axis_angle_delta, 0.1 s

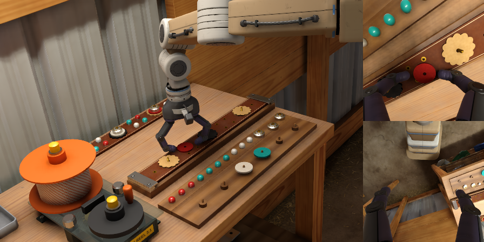R 284 16 304, 0 0 -100, 0 100 0, 126, tips 0 -74 146, 0 74 147. L 404 543 28, -1 0 -100, 7 100 0, 50, tips 0 34 132, 0 -32 132. Base. Camera -618 887 717, 83 -28 -49, -37 -92 -11

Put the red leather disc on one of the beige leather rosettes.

right position: 0.0 0.0 0.0
left position: 0.0 0.0 -0.4; rotation: 0.08 -0.53 -0.84 0.1; gripper: 4.1; thumb: 0.0 -0.5 -0.2; index: 0.0 0.4 -0.2
base: 0.0 0.0 0.0
